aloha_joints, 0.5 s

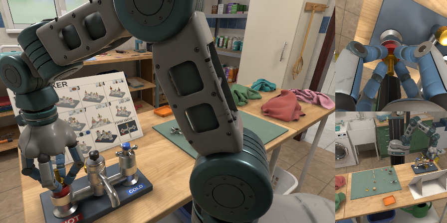R joints -64 10 18 103 0 59 147, 358 455 124, 0 0 -100, -6 -100 0, 21, tips 0 -21 158, 20 0 158, 0 20 158, -21 0 158. Torso joints 571. Base. Camera -80 326 478, 87 -28 -41, -30 -95 2
[-1.116, 0.182, 0.315, 1.790, -0.002, 1.038, 2.562, 0.13, 0.000, -0.021, 0.158, 0.020, 0.000, 0.158, 0.000, 0.020, 0.158, -0.021, 0.000, 0.158, 0.571, 0.000, 0.000, 0.000]

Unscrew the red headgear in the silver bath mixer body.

[-1.117, 0.182, 0.310, 1.794, -0.002, 1.039, 2.563, 0.01, 0.000, 0.006, 0.143, -0.014, -0.001, 0.136, 0.000, -0.013, 0.135, 0.014, -0.001, 0.135, 0.571, 0.000, 0.000, 0.000]
